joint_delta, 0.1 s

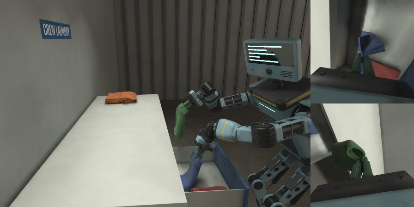R joints 99 19 -44 101 25 -97 -44, 668 -122 1046, 80 2 -60, 60 0 80, 10. L joints 118 23 -103 91 61 -69 -13, 615 87 803, 43 0 -90, -90 0 -43, 10. Torso joints 354. Base. Camera 911 1191 1489, -4 -95 -29, -100 5 -2

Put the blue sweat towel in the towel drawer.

R500499500499501499500496 L484510499524509494509495 B500500500
